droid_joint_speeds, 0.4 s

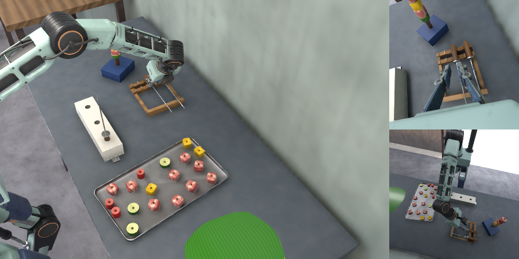R joints -5 66 -3 60 46 60 70, 676 207 85, 1 59 -81, 100 -2 -1, 21. Torso joints 377. Base. Camera 212 -843 1042, 36 58 -73, 86 -52 1

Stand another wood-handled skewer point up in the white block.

[0.06, 0.08, 0.05, -0.11, 0.05, 0.05, -0.03, 0.85, 0.000, 0.000, 0.000, 0.000]
